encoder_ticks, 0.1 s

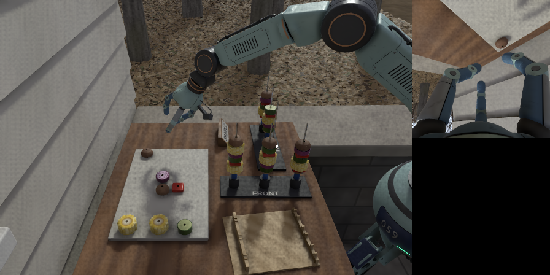R joints 47 40 73 16 30 -51, 492 -529 127, 38 -36 -86, 91 -2 41, 47, tips 0 -8 147, 43 24 147, -33 19 147. Torso joints 211. Base. Camera 724 313 656, -31 -76 -57, -92 38 -1
2581,2502,2879,2229,2384,1472,47,0,-8,147,43,24,147,-33,19,147,211,0,0,2048

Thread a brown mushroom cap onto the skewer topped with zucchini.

2552,2610,2714,2178,2426,1546,47,0,-8,147,42,24,147,-33,19,147,211,0,0,2048
